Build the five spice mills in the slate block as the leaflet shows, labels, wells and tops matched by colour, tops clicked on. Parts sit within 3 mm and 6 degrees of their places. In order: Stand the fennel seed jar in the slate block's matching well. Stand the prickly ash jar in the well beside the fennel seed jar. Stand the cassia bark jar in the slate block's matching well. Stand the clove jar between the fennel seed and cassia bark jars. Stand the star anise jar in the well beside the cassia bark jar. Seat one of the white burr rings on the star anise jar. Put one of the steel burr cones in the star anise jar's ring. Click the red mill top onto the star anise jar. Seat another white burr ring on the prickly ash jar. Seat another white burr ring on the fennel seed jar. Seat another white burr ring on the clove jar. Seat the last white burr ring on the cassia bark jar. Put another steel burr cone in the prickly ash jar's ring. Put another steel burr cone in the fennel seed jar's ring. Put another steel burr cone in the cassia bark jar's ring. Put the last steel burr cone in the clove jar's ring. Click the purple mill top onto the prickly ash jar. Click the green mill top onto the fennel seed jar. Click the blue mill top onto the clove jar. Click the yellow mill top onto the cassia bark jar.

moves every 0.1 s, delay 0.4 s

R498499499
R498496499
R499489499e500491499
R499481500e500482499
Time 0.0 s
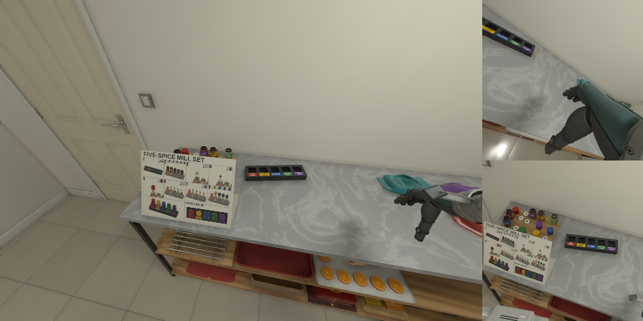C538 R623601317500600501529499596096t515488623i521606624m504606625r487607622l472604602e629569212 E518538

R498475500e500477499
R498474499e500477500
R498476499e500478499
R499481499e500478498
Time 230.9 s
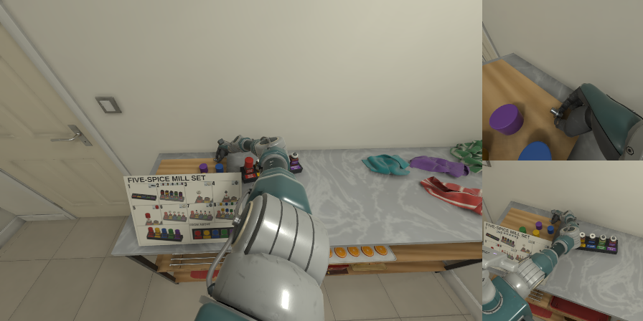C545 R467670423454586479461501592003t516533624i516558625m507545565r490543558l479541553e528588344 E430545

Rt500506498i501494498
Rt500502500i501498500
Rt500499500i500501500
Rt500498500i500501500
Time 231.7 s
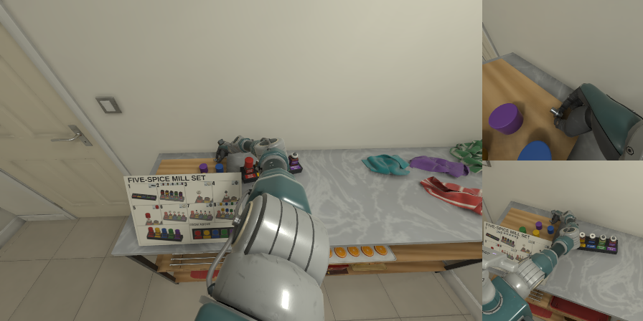C545 R467670423454586479461501592005t516532624i516559625m507545565r490543558l479541553e528588344 E430545

Rt498492500i498510500m500500504r500498506
Rt499497500i498508501m500499506l501498503
Rt500501500i499506501m500499504l501498503
Rt500507499i500499500m500499504r500500502l500499504
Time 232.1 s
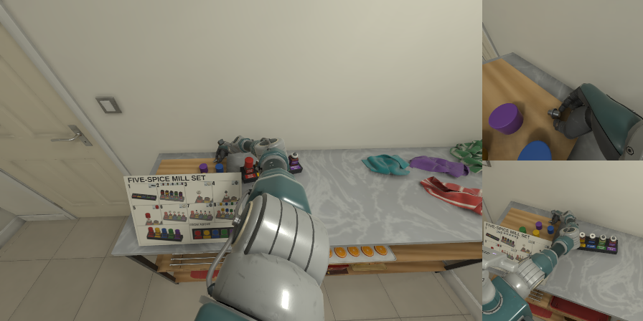C545 R467670423454586479461501592013t516527624i516564625m507545567r490542559l478541554e528588344 E430545

Rt501512498i501492498m500500499r500500499l500501501
Rt501515497i502486497m500500497r500500497l501501498
hold
Rt499491502i499506502m500500502r500500502l500500502
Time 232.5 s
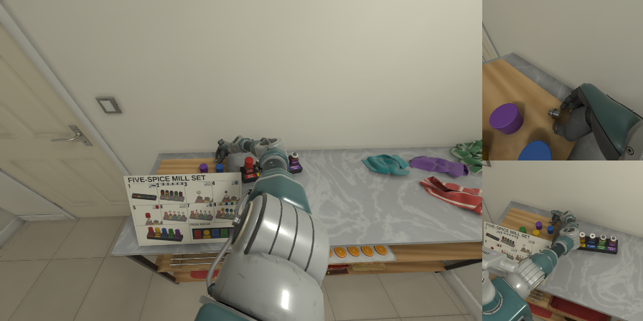C545 R467669423454586479461501592013t515527624i515569625m507543573r490540565l479538558e529588344 E430545

Rm500500502l500500502
Rm500500502r500500502
R501498497t500495501i499505501m499500502r500500502l500500502
hold
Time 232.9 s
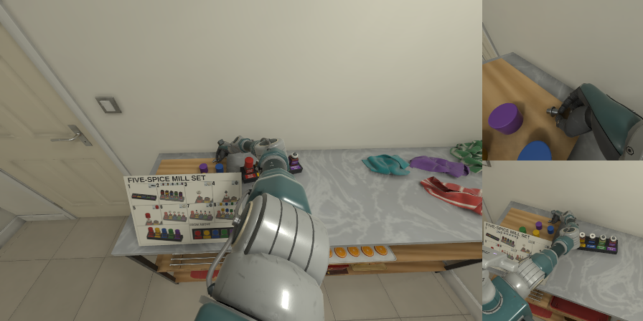C545 R467670422454586479461501592005t515533623i516562624m507543572r490540564l479539558e529588344 E430545

Rt500499500r500500501l500500501
R501499497
Ri499503501
R501495497501500498500i499503500
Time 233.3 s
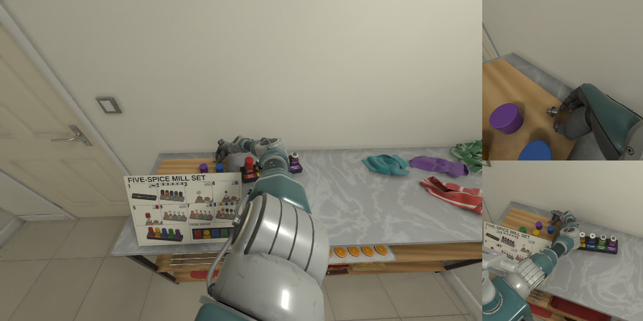C545 R467669423454586479461501592015t515525625i515567625m506543574r490540566l479539560e529588344 E430545

R502488498503500493500
R500482498504500489500i500501500e508476507
R496481496505500487500i500499500e503472508
R495486495506500486500i500498500
R495491496507499485500
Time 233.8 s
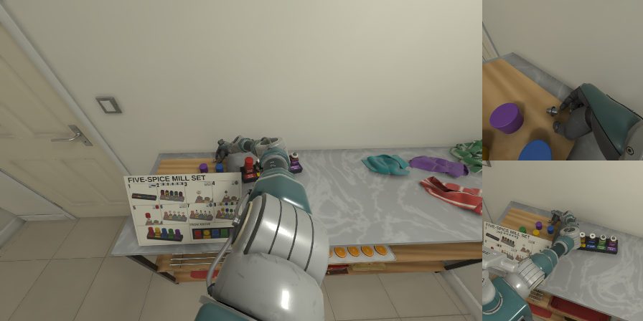C545 R467668422456588480461501592016t515525624i515569626m506543574r490540566l479539560e531584345 E430545

R494496496506499484500
R493498495507500483500
R491499494508500483500
R490499494508499483500
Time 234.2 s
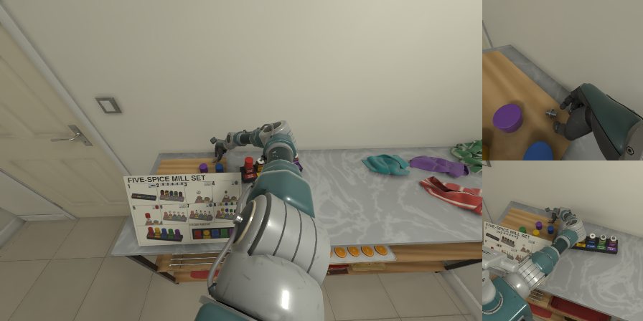C545 R467663422473596488461501592015t515525624i515569626m506543574r490540566l479539560e531573349 E430545

R490499495508499483500
R490499494508499482500
R490500494508500482500
R491500495507500482500
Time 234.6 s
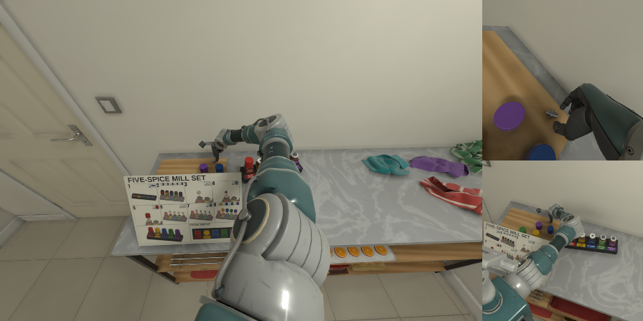C545 R464662420497600497460501592015t515525624i515568626m506543574r490540566l479539560e527572349 E430545

R492501495507499483500
R493501495508499483500
R494502495507499484500
R497506497505499489500
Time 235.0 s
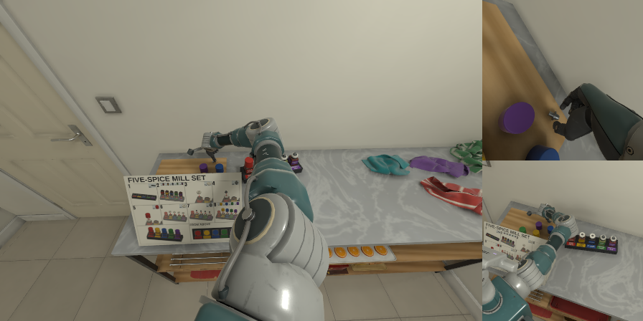C545 R460663419526596510460502591015t515525624i515568626m506543574r490540566l479539560e518576349 E430545

R501511499502500494500
R505512500501500498500
R506510500
R505505500
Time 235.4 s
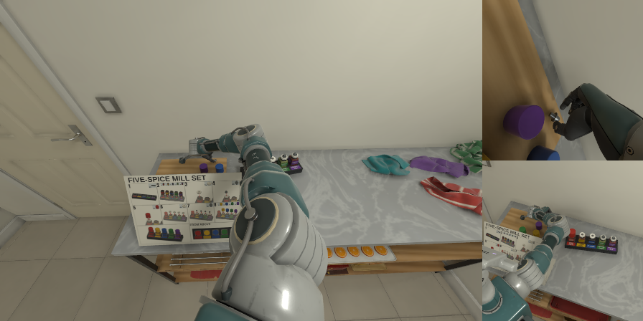C545 R458664418546587519459502591015t515525624i515568626m506543574r490540566l479539560e509581347 E430545

hold
hold
R500499498
hold
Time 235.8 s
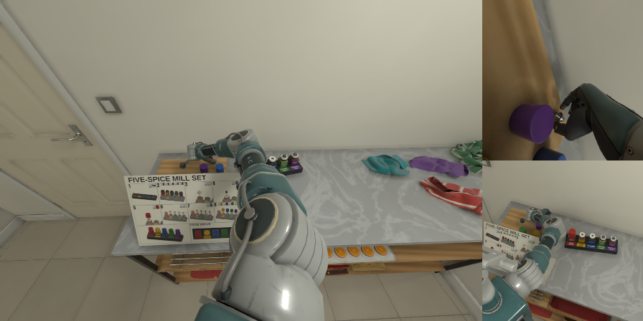C545 R460669419547586520459502591015t515525624i515568626m506543574r490540566l479539560e508583346 E430545

hold
R500500499
hold
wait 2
R501500498t500503500i500497500
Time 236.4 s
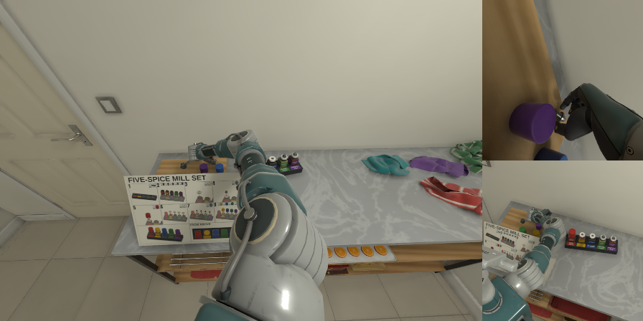C545 R460669419547586520459502591015t515525624i515568626m506543574r490540566l479539560e507584346 E430545

R500502498t500505500i500494500
Rt500505500i500494500
Rt500505500i501493500
Rt500504500i501492499
Rt500504500i501491499
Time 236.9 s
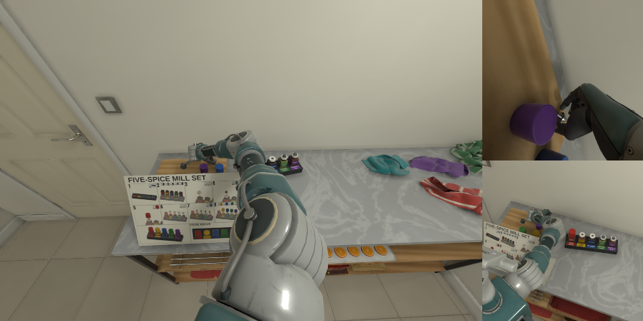C545 R459670419547586520459502591011t515529624i515566626m506543574r490540566l479539560e507584346 E430545

Rt500504500i501492499
Rt500504500i501493500
Rt500501500i501496499
Rt500506498i501492497m500500499r500500499l500500499
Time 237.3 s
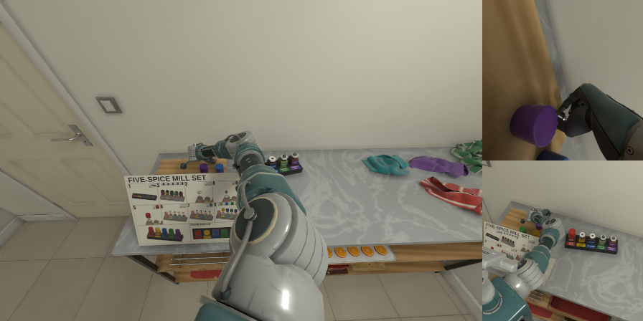C544 R459670420547586520459501591003t515533624i515560626m506543574r490540566l479539560e506584346 E430545

Rt501511496i502487495m501500497r500500497l500500497
Rt502515495i503484494l501500497
Rt501514495m500500497r500500497
Ri503483494m500500497r500500497l501501498
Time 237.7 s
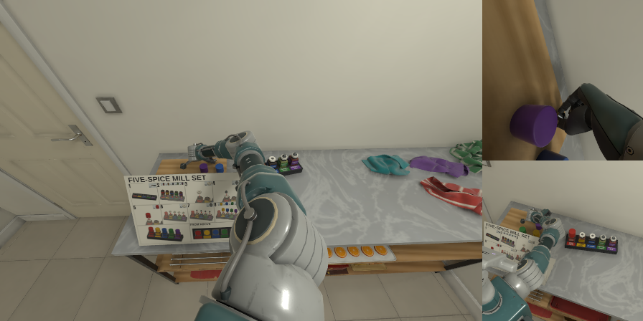C544 R459669420547586520459501591001t515534625i516558626m506543574r490540566l479539559e506584346 E430545

Rm500500497r500500497l501500498
Rm500500497r500500497l500500498
R501500497m500500497r500500497l500500498
R501499497
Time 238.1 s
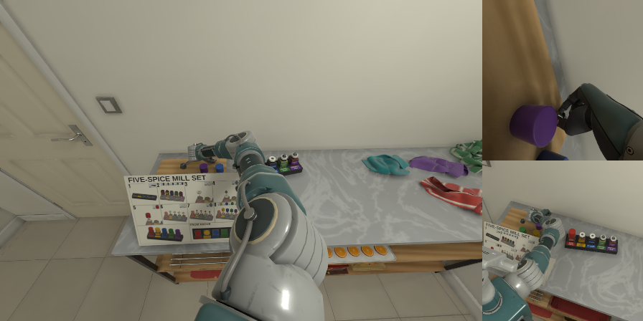C544 R459669420547586520459501591000t515536624i516558626m506543569r490540562l479540556e506584346 E430545

R501497498499500501500i503484494m500500497r500501498l500501498
R502492498498500504500
R503489499497500508500t501510497i501489496m500501497r500501498
R505490500495501512500t501506498i500492497r499501499l500501499
